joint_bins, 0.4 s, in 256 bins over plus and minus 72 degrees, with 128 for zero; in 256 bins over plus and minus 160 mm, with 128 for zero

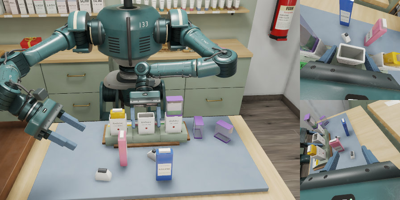R joints 79 40 -70 65 -56 71 -65, 601 -148 192, 11 80 -58, 99 -13 0, 70. L joints 83 25 -103 128 -152 96 106, 434 54 94, 75 1 -66, 1 -100 0, 80. Torso joints 387. Base. Camera 1153 27 640, -85 5 -52, 6 100 0

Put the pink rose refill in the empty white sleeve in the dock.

127 127 125 147 123 120 139 162 132 129 134 131 136 131 125 185 128 128 128 128
